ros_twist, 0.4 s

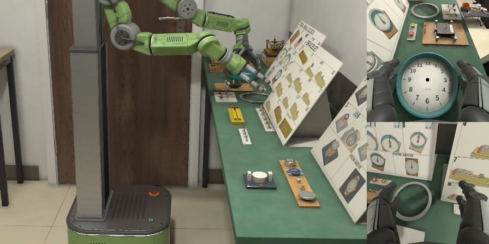R 556 -203 93, 80 18 -58, 21 -98 -1, 126, tips 18 -72 147, 18 72 147, -18 72 147, -18 -72 147. L 548 179 41, 0 -74 -67, -100 -1 0, 118, tips 18 67 147, 18 -66 147, -18 -70 145, -18 71 145. Base. Camera 268 -2130 587, 0 94 -33, 100 0 2

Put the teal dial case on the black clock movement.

right_twist: {linear: {x: 0.000, y: 0.000, z: 0.000}, angular: {x: 0.00, y: 0.00, z: 0.00}}
right_gripper: {position: 0.115}
right_thumb: {thumb_x: 0.000, thumb_y: -0.003, thumb_z: -0.004}
right_index: {index_x: 0.000, index_y: 0.005, index_z: -0.003}
right_middle: {middle_x: 0.000, middle_y: 0.009, middle_z: -0.003}
right_ring: {ring_x: 0.000, ring_y: -0.010, ring_z: -0.003}
left_twist: {linear: {x: -0.016, y: -0.053, z: 0.119}, angular: {x: -0.01, y: 0.01, z: 0.51}}
left_gripper: {position: 0.118}
left_thumb: {thumb_x: 0.000, thumb_y: 0.000, thumb_z: 0.000}
left_index: {index_x: 0.000, index_y: 0.000, index_z: 0.000}
left_middle: {middle_x: 0.000, middle_y: 0.008, middle_z: 0.003}
left_ring: {ring_x: 0.000, ring_y: -0.008, ring_z: 0.003}
cmd_vel: {linear: {x: 0.000, y: 0.000}, angular: {z: 0.000}}
